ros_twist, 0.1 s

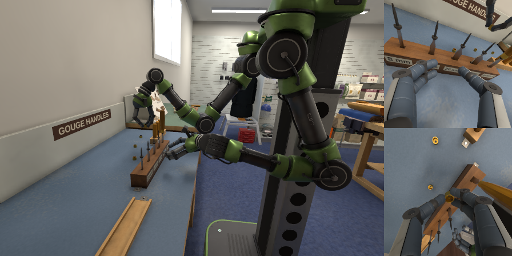R 580 -38 947, -5 -6 -100, -78 -62 7, 8, tips 0 -13 145, 12 12 146, -12 12 147. L 427 93 878, 89 -18 -41, -7 -96 25, 39, tips 0 29 146, 12 -28 146, -12 -28 146. Base. Camera 272 802 1185, 8 -96 -28, -99 -10 4

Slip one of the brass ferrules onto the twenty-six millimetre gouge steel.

right_twist: {linear: {x: -0.162, y: 0.035, z: 0.032}, angular: {x: 0.08, y: -0.07, z: 0.37}}
right_gripper: {position: 0.000}
right_thumb: {thumb_x: 0.000, thumb_y: 0.000, thumb_z: 0.000}
right_index: {index_x: 0.000, index_y: 0.000, index_z: 0.000}
right_middle: {middle_x: 0.000, middle_y: 0.000, middle_z: 0.000}
left_twist: {linear: {x: 0.000, y: 0.003, z: 0.000}, angular: {x: 0.00, y: 0.00, z: 0.00}}
left_gripper: {position: 0.039}
left_thumb: {thumb_x: 0.000, thumb_y: 0.000, thumb_z: 0.000}
left_index: {index_x: 0.000, index_y: 0.000, index_z: 0.000}
left_middle: {middle_x: 0.000, middle_y: 0.000, middle_z: 0.000}
cmd_vel: {linear: {x: 0.000, y: 0.000}, angular: {z: 0.00}}
